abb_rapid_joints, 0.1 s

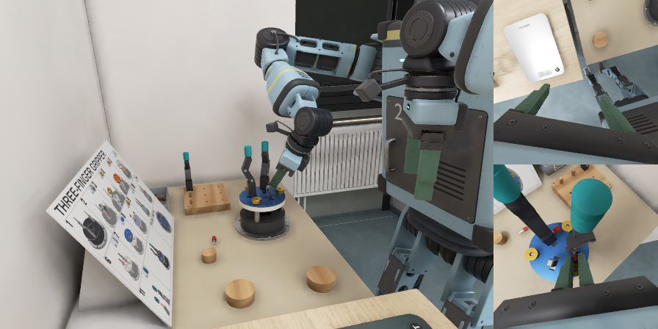R joints 113 29 -129 129 -114 85 -45, 357 -219 130, 32 -41 -85, -56 -81 18, 11. L joints 98 50 -74 134 -78 102 -129, 290 194 284, 0 0 -100, -57 -82 0, 94. Torso joints 520. Base. Camera 663 553 473, -26 -91 -33, -96 29 -4
T_ROB_R: MoveAbsJ [112.9,28.7,-129.1,129.3,-113.7,85.0,-44.6], vmax, fine, tool0;
T_ROB_R: g_MoveTo 10.7;
T_ROB_L: MoveAbsJ [97.8,50.4,-74.0,134.2,-77.6,101.6,-129.5], vmax, fine, tool0;
T_ROB_L: g_MoveTo 94.4;
Set_torso [520.3];
Set_base [0.0,0.0,0.0];

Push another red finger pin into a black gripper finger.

T_ROB_R: MoveAbsJ [112.5,29.5,-128.6,128.8,-114.0,85.3,-45.7], vmax, fine, tool0;
T_ROB_R: g_MoveTo 8.3;
